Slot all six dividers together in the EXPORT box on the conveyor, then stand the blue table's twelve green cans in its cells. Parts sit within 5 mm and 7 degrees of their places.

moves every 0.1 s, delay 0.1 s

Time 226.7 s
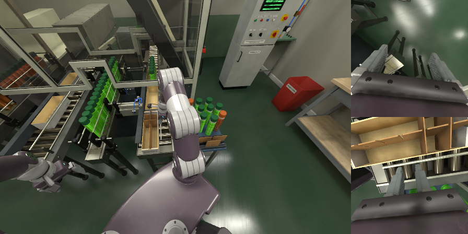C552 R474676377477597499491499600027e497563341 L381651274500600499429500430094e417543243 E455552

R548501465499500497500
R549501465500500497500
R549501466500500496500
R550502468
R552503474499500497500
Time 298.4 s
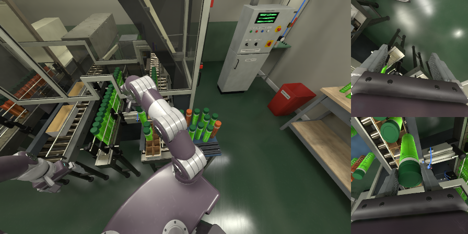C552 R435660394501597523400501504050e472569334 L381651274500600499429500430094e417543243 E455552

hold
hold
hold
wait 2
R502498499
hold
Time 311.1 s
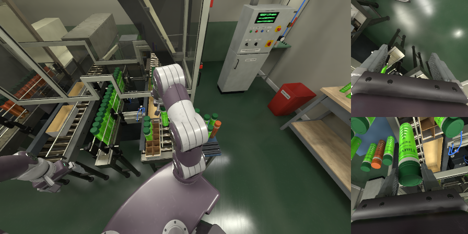C552 R478656392502592539400500505051e497552325 L381651274500600499429500430094e417543243 E455552

R470511487
R481507491
R492502495
R498500497
hold
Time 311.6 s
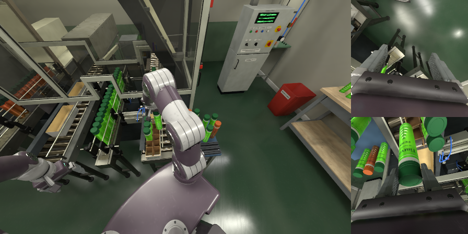C552 R466660388502592539400501504051e489556325 L381651274500600499429500430094e417543243 E455552

hold
hold
hold
R499498506
R496498514
R492498528
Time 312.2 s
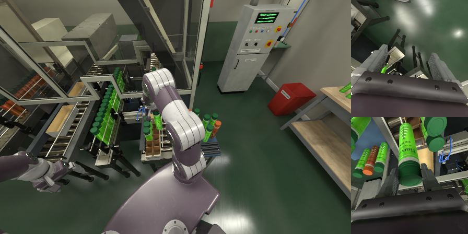C552 R466661389502592539400501504051e488556326 L381651274500600499429500430094e417543243 E455552

R488498539500500501500
R482498546500499501500
R476498546
R465497534
R455497519
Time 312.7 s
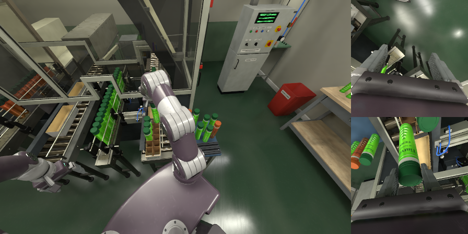C552 R458661408502593537400501503051e483566338 L381651274500600499429500430094e416543243 E455552

R449497503
R449498492
R460501487
R475506486
R492512491
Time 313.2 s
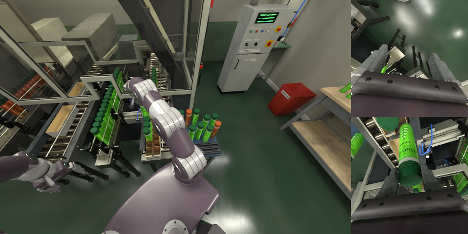C552 R435661411502592538400501503051e471576339 L381651274500600499429500430094e417543243 E455552

R506516496
R517512498
R523505497
R522501496
R518502495
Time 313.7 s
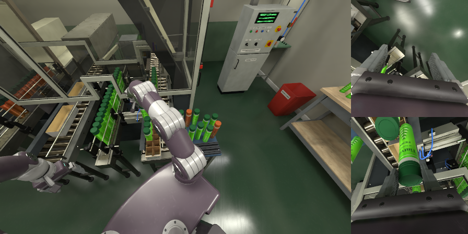C552 R437668409501592539400500503051e472577339 L381651274500600499429500430094e417543243 E455552

R510508497
R504515498
R500521499
R499525499
R500536497499500500500
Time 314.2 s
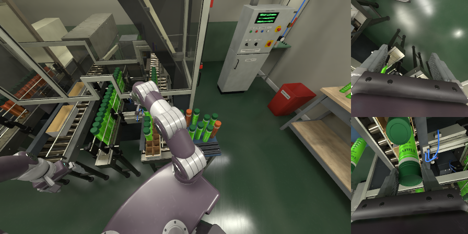C552 R442673409501592539400500503051e473578340 L381651274500600499429500430094e417543243 E455552

R502545497
R503547496
R499502505500500500500
hold
hold
